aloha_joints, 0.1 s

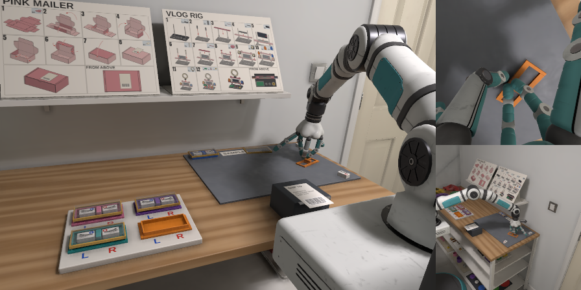R joints 25 60 60 4 53 155, 725 -298 35, 13 -1 -99, -99 4 -13, 8, tips 0 -12 147, 113 -37 129, 7 10 147, -7 10 147, -113 -37 129. Torso joints 701. Base. Camera -149 446 453, 87 -36 -34, -37 -93 4
[0.440, 1.044, 1.044, 0.063, 0.928, 2.711, 0.05, 0.000, -0.012, 0.147, 0.113, -0.037, 0.129, 0.007, 0.010, 0.147, -0.007, 0.010, 0.147, -0.113, -0.037, 0.129, 0.701, 0.000, 0.000, 0.000]

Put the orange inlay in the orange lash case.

[0.440, 1.021, 1.059, 0.040, 0.976, 2.728, 0.05, 0.000, -0.012, 0.146, 0.113, -0.036, 0.129, 0.007, 0.010, 0.147, -0.007, 0.010, 0.147, -0.113, -0.037, 0.129, 0.701, 0.000, 0.000, 0.000]
